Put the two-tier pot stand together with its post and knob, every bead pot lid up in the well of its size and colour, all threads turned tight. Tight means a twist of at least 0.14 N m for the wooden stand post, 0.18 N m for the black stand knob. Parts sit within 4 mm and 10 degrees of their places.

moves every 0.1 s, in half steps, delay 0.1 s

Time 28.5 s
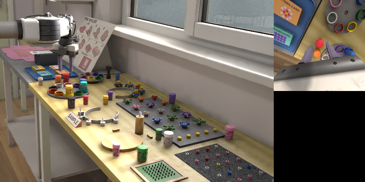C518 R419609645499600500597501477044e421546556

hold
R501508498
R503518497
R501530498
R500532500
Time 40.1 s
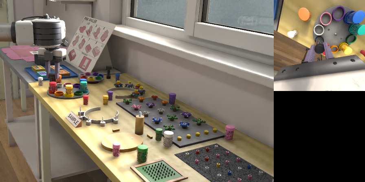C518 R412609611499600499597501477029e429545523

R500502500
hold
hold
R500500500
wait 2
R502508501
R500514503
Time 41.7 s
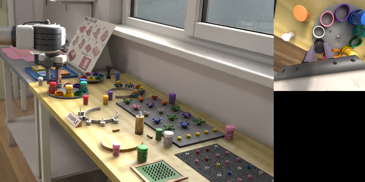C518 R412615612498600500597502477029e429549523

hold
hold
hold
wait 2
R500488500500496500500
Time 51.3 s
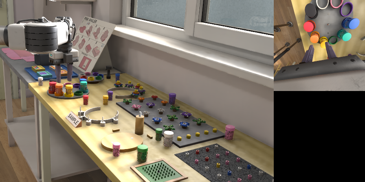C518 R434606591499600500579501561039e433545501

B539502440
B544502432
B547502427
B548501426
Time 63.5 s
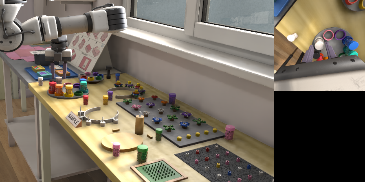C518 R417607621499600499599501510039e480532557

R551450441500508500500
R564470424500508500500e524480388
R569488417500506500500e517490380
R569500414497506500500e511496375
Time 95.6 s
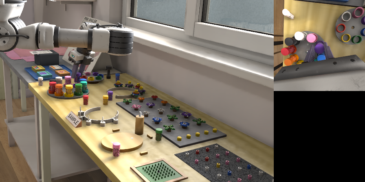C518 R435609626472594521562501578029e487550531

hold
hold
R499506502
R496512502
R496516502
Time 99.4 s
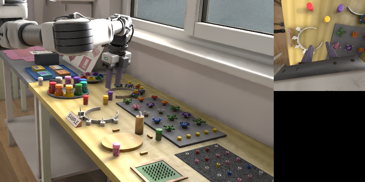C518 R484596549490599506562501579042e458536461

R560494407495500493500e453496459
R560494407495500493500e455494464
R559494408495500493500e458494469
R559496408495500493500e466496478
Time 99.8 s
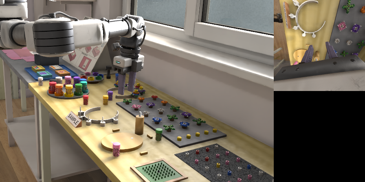C518 R496595529495600503562501579042e449535453

R556500412494500495500e471502479
R545510426494500495500e479504485
R533520447497500495500e486506491
R518526471
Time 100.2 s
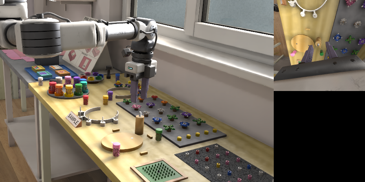C518 R507598512498600500562501579042e444536449

R506526489498500499500
R501520498
R500514503
hold
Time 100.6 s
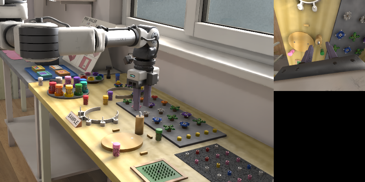C518 R507601512499600499562502579042e444538449

R500504500
hold
hold
hold
R498510499
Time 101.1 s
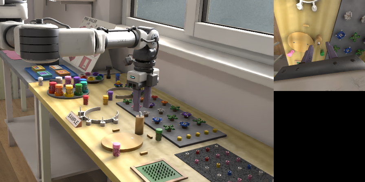C518 R507602512499600499562502579042e444539449

R497522497
R496534499
R497542497
R498544499
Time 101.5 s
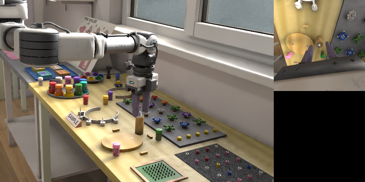C518 R506608512499600499562502579042e443543449

R500538500e501516498
R500526500e502506501
R500516500
hold
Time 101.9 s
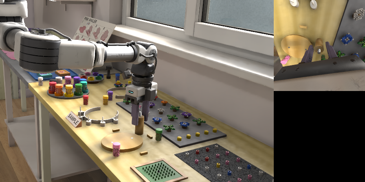C518 R506615512499600499562502579042e444545449

hold
R498500499500500500474
hold
R500500500
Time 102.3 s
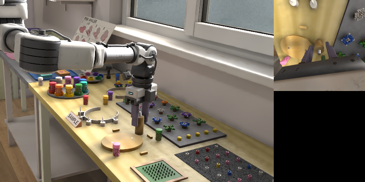C518 R506615511499600499562502579042e444545449

hold
hold
hold
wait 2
R500486500500498500500
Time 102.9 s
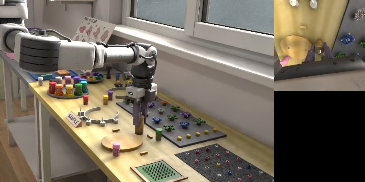C518 R506615512499600499562502579027e444545449

R499468502500494500500
R497446507500490500500
R490432515500486500500
R471434539500482500500e505462507
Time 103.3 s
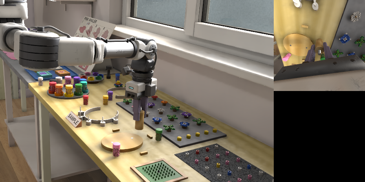C518 R506606512499600499558501582027e443541449

R450450562500482500500e511466512
R437472581500482500500e518480512
R432488587502482501500e529492521
R430498590502482501500e539498529
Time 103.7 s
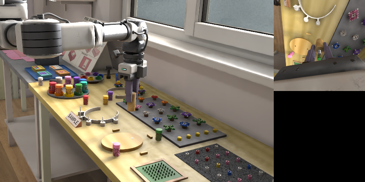C518 R495597526500600499546501589027e447536452

R430500590502482501500e545496536
R430500590502482501500e550496540
R430500590502482501500e555494550
R430500590502482501500e561494562
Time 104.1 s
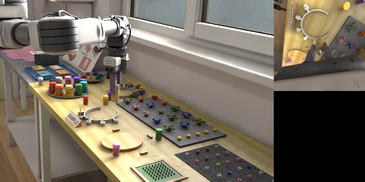C518 R480597545499600499534501594027e458534460

R428500589500482500500e564494570
R428500589500482500500e567498583
R430502590502482501500e565498591
R430500590502482501500e561492603
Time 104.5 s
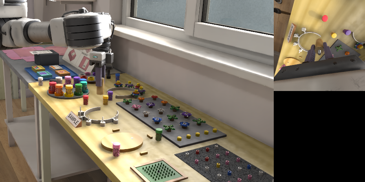C518 R465597564500600499521501598027e472533478

R430500590502482501500e556494612
R430500590502482501500e548492621
R430500590502484501500
R428500589502482501500
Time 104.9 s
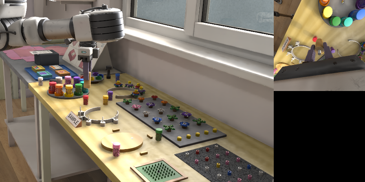C518 R450597583499600499508501600027e483531503

R428500589502482501500
R430506590500482500500e513498634
R434514585500482500500e502500628
R447526565502486501500e496512597
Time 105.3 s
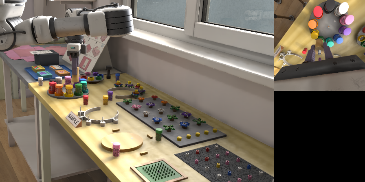C518 R435598602499600498495502600027e485532532

R465538544502490501500e496524566
R482538522502494501500e498522534
R494530508
R500520500
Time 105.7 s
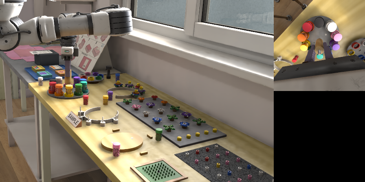C518 R429606610499600499488501599027e485536541

R501514498
hold
R501502498
hold
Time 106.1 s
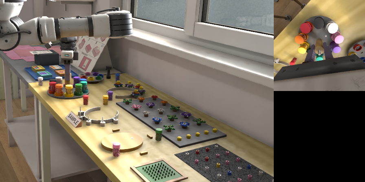C518 R429608610499600499488501599027e485537541

R500502500
hold
hold
hold
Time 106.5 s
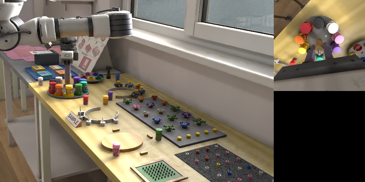C518 R429608610499600499488501599027e485537541

R503504500
R503508500500500497500
R503512500
R500512500
R500512500
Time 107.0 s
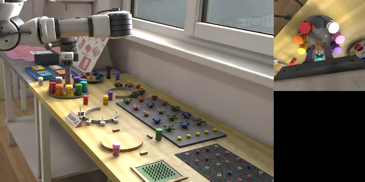C518 R429610610500600499488501599027e485538541

R500510500
R500506500
hold
R500504500
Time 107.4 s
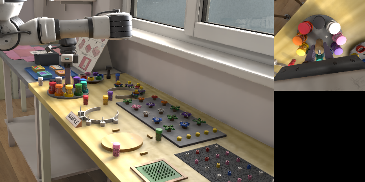C518 R429612610500600499488501599027e485539541

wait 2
R502504501500516500500
R502504501500536500500e499498502
R500504500500570500500
R500504500500598500500e500502500
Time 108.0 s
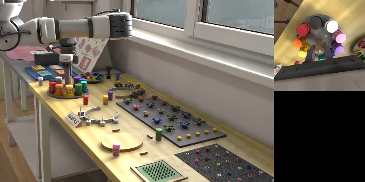C518 R429612610500600499524501597027e485539541

R500504500500612500500
R500504500500616500500e499502502
R500504500501616498500
R500504500501616498500e499500502
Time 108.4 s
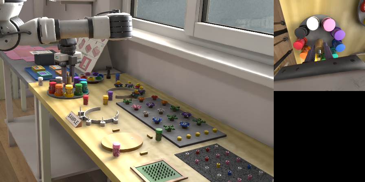C518 R429612610499600499582501557027e485539541

R500504500500616500500e499496502
R500504500500616500500
R500504500500616500500e499502502
R500504500500616500500
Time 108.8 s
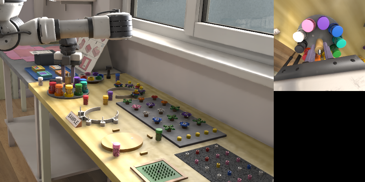C518 R429612610499600499594501467027e485539541

R500504500498616499500e499498504
R500504500498616499500
R500502500498616499500e499498504
R500502500498616499500
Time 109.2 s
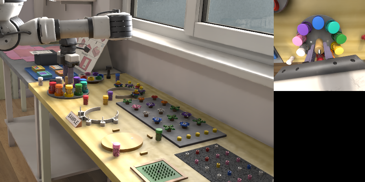C518 R429612610499600499548500412027e485539541

R500502500498616499500e500496500
R500502500498614499500
R500502500498608499500
R500502500498594499500e500498503
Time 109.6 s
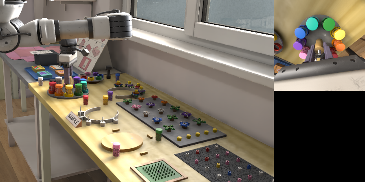C518 R429612610499600499468499405027e485539541

R500502500498558499500
hold
hold
hold
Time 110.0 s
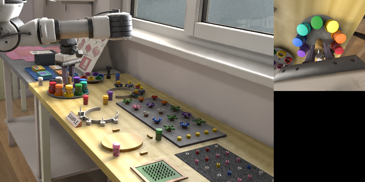C518 R429612610499600499445499416027e485539541

R499502502498500499510
R499502502498500499509
hold
hold
hold
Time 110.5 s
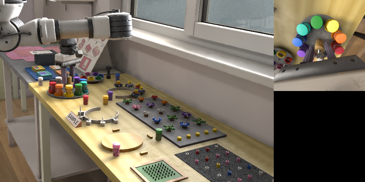C518 R429612610499600499445499417036e485539541

R501500498
R501500498500490500500
R500498500500476500500
R500496500500448500500
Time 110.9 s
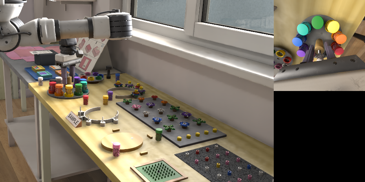C518 R429612610500600499456499410036e485539541

R500498500502416501500e501500496
R500500500500394503500
R500500500499386502500e501496498
R500500500500386500500
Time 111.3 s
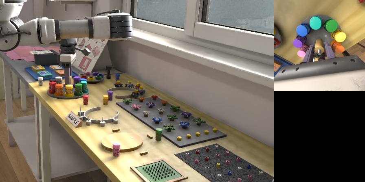C518 R429612610499600499520499402036e485539541

R500500500500386500500
R500500500500386500500e501496498
R500500500500386500500
R500500500500384500500
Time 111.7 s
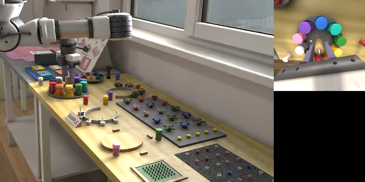C518 R429612610500600499586500449036e485539541

R500500500500384500500e501498498
R500500500499386502500
R500500500499386502500
R500500500500386500500e500500500
